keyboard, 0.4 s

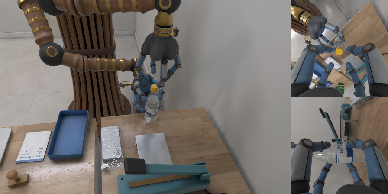R 66 601 570, 30 6 -95, 66 70 26, 79, tips 0 -52 178, 49 -2 178, -1 47 178, -49 0 178. L 72 436 558, 0 100 0, 98 0 20, 67, tips 0 44 178, 43 -1 179, -1 -43 178, -43 1 178. Camera 703, 5 70 71, 100 -6 0

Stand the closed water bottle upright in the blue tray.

R> a13 r43 s4 e1 x15 L> d38 r69 w7 z2 ring -1 -1 1
